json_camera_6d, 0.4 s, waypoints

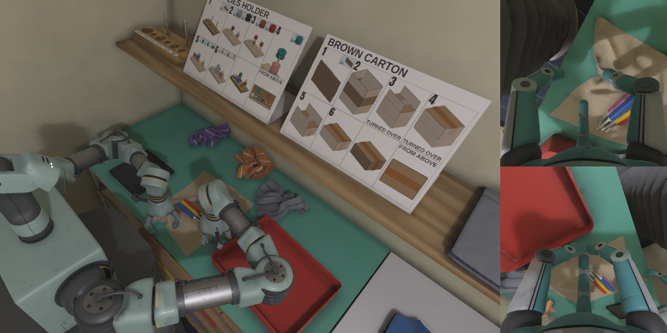R -115 246 1072, -6 69 72, -95 -25 17, 10, tips 0 -13 147, 11 7 147, -11 7 147. L -318 208 1182, -8 71 70, -32 -68 66, 65, tips 0 41 146, 35 -20 146, -35 -20 147. Base. Camera 1043, 6 -70 -71
{"right": {"position": [-0.115, 0.246, 1.072], "rotation": [-0.296, 0.674, -0.677, -0.953, -0.253, 0.165], "gripper": 0.010, "thumb": [0.000, -0.013, 0.147], "index": [0.011, 0.007, 0.147], "middle": [-0.011, 0.007, 0.147]}, "left": {"position": [-0.318, 0.208, 1.182], "rotation": [-0.943, 0.172, -0.284, -0.322, -0.680, 0.659], "gripper": 0.065, "thumb": [0.000, 0.041, 0.146], "index": [0.035, -0.020, 0.146], "middle": [-0.035, -0.020, 0.147]}, "base": [0.000, 0.000, 0.000]}

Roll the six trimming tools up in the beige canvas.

{"right": {"position": [-0.115, 0.246, 1.072], "rotation": [-0.296, 0.674, -0.677, -0.953, -0.253, 0.165], "gripper": 0.010, "thumb": [0.000, -0.014, 0.146], "index": [0.012, 0.006, 0.147], "middle": [-0.012, 0.007, 0.146]}, "left": {"position": [-0.319, 0.210, 1.180], "rotation": [-0.943, 0.172, -0.284, -0.323, -0.680, 0.659], "gripper": 0.076, "thumb": [0.000, 0.045, 0.146], "index": [0.040, -0.022, 0.146], "middle": [-0.040, -0.023, 0.147]}, "base": [0.000, 0.000, 0.000]}
